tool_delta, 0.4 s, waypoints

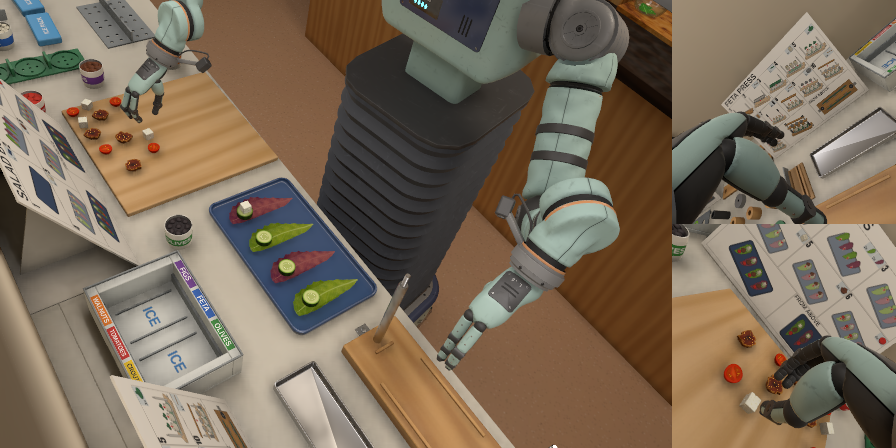R -248 829 930, 0 100 -1, -73 0 -68, 26, tips 13 20 105, 17 59 105, 3 59 105. L 282 622 362, 0 100 0, 69 0 73, 81, tips 13 10 103, 18 -89 104, 3 -90 105. Base. Camera 908, 13 76 64, 98 -17 0

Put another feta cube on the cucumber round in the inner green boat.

R500500551500499499501t500499500i500501500m500501500 L500500500 B500500500
